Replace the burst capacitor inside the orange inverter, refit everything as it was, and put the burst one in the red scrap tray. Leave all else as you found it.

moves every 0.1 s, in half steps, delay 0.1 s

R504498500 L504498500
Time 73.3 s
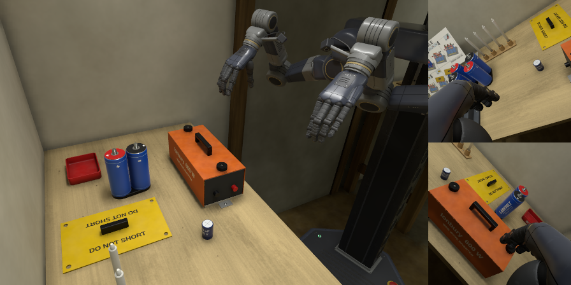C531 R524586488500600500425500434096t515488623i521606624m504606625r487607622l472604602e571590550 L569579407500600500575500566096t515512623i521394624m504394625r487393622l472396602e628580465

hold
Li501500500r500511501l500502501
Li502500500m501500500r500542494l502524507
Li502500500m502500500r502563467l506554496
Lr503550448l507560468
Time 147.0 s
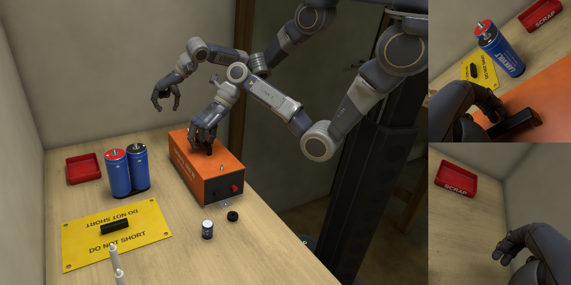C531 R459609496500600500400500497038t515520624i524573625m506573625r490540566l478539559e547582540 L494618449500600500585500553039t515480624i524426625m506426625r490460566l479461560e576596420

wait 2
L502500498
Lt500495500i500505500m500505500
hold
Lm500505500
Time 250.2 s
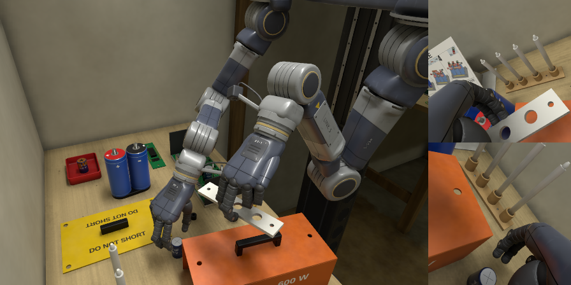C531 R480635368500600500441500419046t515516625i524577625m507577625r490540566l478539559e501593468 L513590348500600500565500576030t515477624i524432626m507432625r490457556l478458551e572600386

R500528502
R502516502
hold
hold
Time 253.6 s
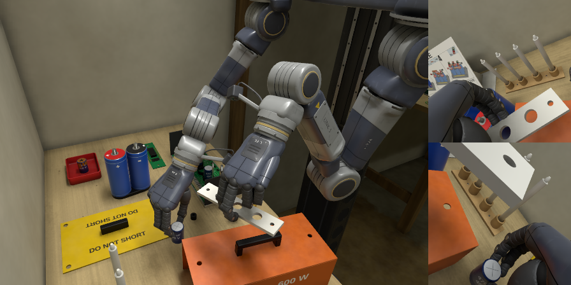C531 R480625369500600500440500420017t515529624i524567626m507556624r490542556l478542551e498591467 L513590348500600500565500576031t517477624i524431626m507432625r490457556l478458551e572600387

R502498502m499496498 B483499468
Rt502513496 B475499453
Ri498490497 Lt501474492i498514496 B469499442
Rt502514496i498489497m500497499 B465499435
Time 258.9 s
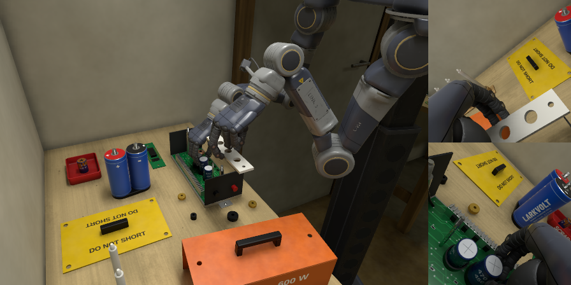C531 R493636452495600499420495440012t518531624i522566626m506551622r490543556l478542551e575602517 L510590395500600500589500546030t515477624i525432626m506431625r490457556l478458551e579600407

R500498498497484510500
R500498500499484508500
R502498500499488506500t501512497i499487497m500499500
R500498502499492506500
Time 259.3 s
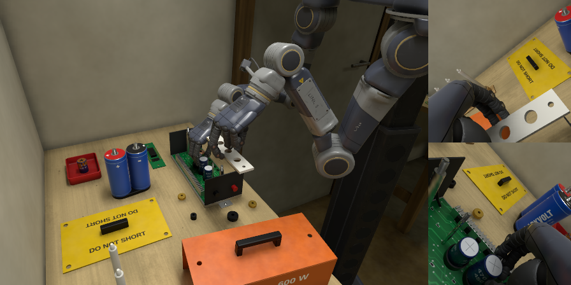C531 R492635451490599496428490432012t517531624i523566626m506551622r490543556l478542551e576601518 L510590395500600500589500546030t515477624i525432626m506431625r490457556l478458551e579600407

hold
R502498500
Rt501513496i499488496m500499500
hold
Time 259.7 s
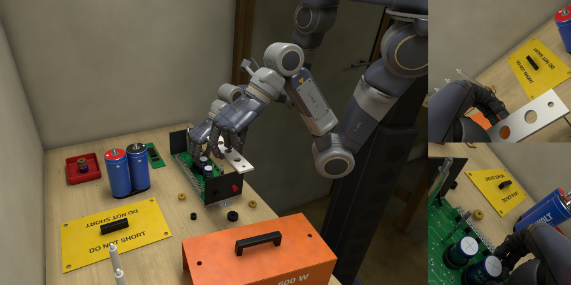C531 R492635451488599496429488430011t516531624i523565626m506550622r490543556l478542551e577601518 L510590395500600500589500546030t515477624i525432626m506431625r490457556l478458551e579600407

hold
R502500504
hold
R504502502500498500500t500508498i500497500m500499500 Lt504474492i497514496
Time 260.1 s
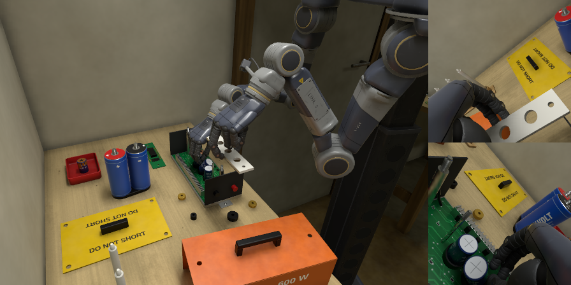C531 R492635452488599496429488431000t517542621i522555623m506549623r490543556l478542551e577601518 L510590395500600500589500546030t515477624i525432626m506431625r490457556l478458551e579600407

R504506502
R502508502t498495503i501502502m500501502r501497510l501497509
R502510500t498496503i501505501m500501502
R502510502t498498503i501504501r500498508
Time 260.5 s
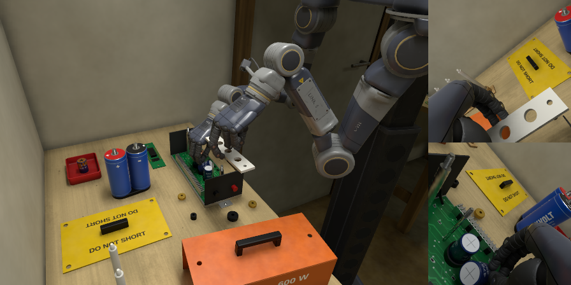C531 R492637452488599495430488430000t516540623i523558625m506551625r490540564l479539558e577601518 L510590395500600500589500546031t516477624i524432626m506432625r490457556l478458551e579600407

R502508502t499502501
Rt500503500m500501500
Rt501505498i499497499m500498499r500500499l500500499
R502498500t501506497m500497498r500501498l500500498
Rt501506498i499495499m500496499r500500497l501500497
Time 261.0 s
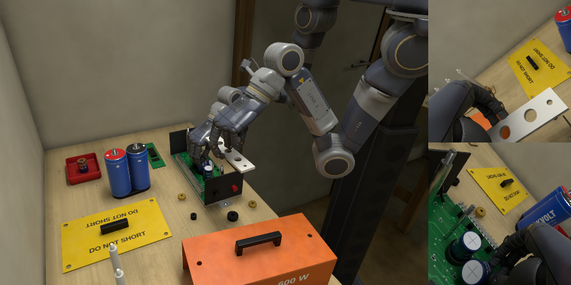C531 R492638452488599495430488430000t515542624i524561625m506551625r490540565l479539559e577601518 L510590395500600500589500546031t516477624i524432626m506432625r490457556l478458551e579600407

Rm500496499r500500497
Rr500500497l500501498 Lt501474492
Rr500501498
R504494502t501503499i500498499m500499499
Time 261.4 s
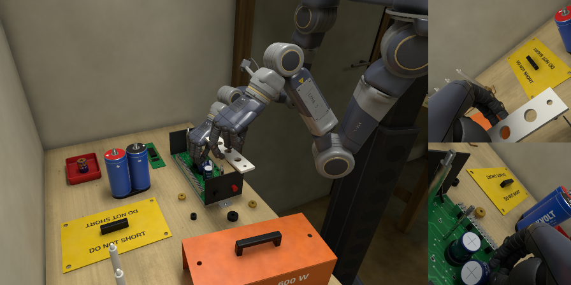C531 R492637452488599496430488430000t515542624i523559625m506550625r490540562l479539556e577601518 L510590395500600500589500546030t516477624i524432626m506432625r490457556l478458551e579600407

R504476500t500493500i500505500m500509500r500500502l501500501
R502462500t500480501i501514501m501521501l500500502
R504458500498502502500t499476501i500517501m500524501
R508468501499506506500m500517500r500500502l500500502e514502495
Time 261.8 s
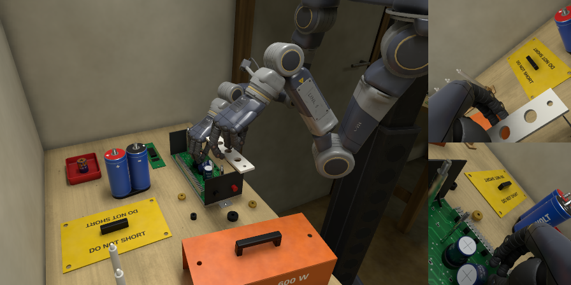C531 R492632452488599496429488430021t515530625i524568626m507565626r490541563l479540557e576601519 L510590395500600500589500546030t515477624i524432626m506432625r490457556l478458551e579600407

R512480499497514512500r500500502e534502495
R516488499493520517500r500500502e536496517
R520494496492522519500l500500501
R522500496492522521500
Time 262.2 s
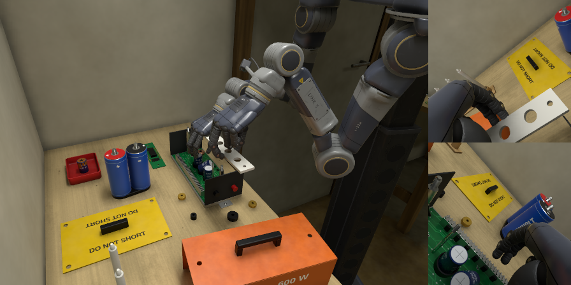C531 R493628452479598494424480438043t515518625i523576626m507576626r490541565l479539559e581601520 L510590395500600500589500546030t515477624i524432626m506432625r490457556l478458551e580600407

R524502494492524521500e510486543
R524502494492524521500e505488532
R524504494492524521500e504492522
R522504494492524521500e497494514
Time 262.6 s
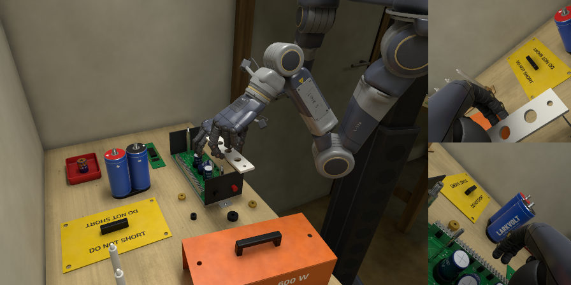C531 R497628451461592494419463456044t515518625i523576626m507577625r490541566l478539560e584597531 L510590395500600500589500546030t515477624i524432626m506432625r490457556l478458551e579600408

R520502494492524521500e479494512
R520500494492524521500e461494510
R520500494492524523500e456498500
R518500494492526523500e461504486
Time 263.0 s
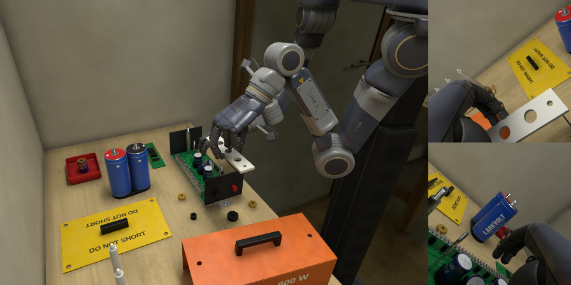C531 R501628450446584497419448473044t515518625i523576626m507577626r490541566l478539560e577596533 L510590395500600500589500546030t515477624i524432626m506432625r490457556l478458551e579600407

R518502494492526521500e473510472
R520506494492524521500e485512467
R518514494493520517500e491512467
R512522497495514512500e493510470 Lt501474492
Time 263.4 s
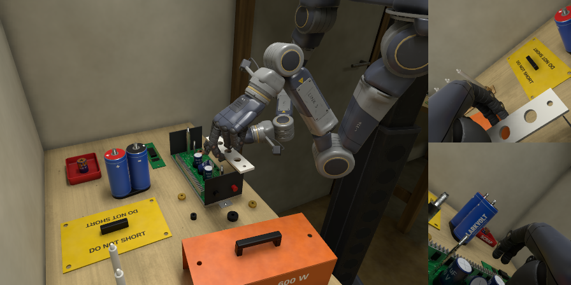C531 R504629449433574503426434491044t515518625i523576626m507577626r490541566l478539560e573599526 L510590395500600500589500546030t515477624i524432626m506432625r490457556l478458551e580600407

R506528499e490506481
R502526500500502502500e489502491
R502514500e493500495
hold
